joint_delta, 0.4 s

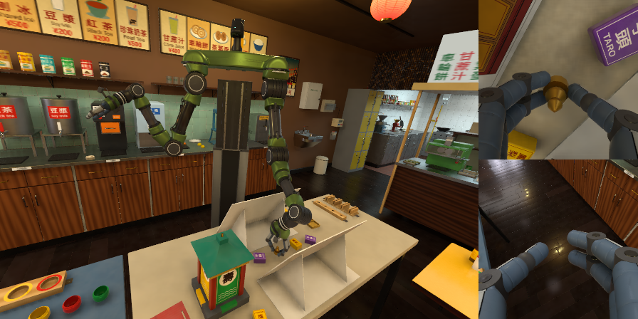R joints 71 13 142 29 -94 101, 269 -682 571, 9 -82 -56, -99 -10 0, 20, tips 0 -19 146, 12 18 146, -12 18 146. L joints 10 21 48 29 -98 46, 515 245 44, -1 0 -100, -51 -86 0, 17, tips 0 17 145, 12 -16 146, -12 -17 147. Torso joints 817. Base. Camera 1263 14 722, -95 3 -31, 1 100 7

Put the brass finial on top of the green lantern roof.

R500500500500500500499t500500500i500500500m500500500 L497490571527470581485t500488496i500509497m500511496 B500500500
